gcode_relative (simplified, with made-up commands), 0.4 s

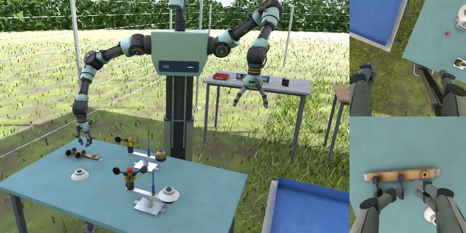R 206 -564 95, 0 1 -100, 37 93 1, 24, tips 0 -21 145, 12 20 147, -12 20 146. L 411 361 452, 0 0 -100, 0 -100 0, 126, tips 0 75 145, 12 -74 147, -12 -74 147. Base. Camera 1724 58 885, -93 -4 -36, -5 100 2

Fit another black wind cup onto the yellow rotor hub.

T1 G91 G1 X-5.4 Y-14.3 Z-8.4 A0.0 B-0.3 C1.2 S23.8
